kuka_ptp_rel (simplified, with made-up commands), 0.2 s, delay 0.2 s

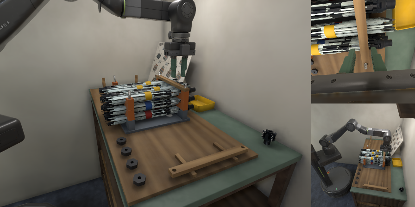R joints 46 65 28 0 87 -91, 523 -566 195, 0 0 -100, 71 -71 0, 32. Torso joints 443. Base. Camera -151 -734 343, 87 34 -37, 37 -93 1

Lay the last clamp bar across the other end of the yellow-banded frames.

PTP_REL {A1 3.97, A2 -2.05, A3 3.98, A4 0.02, A5 -1.90, A6 9.70}
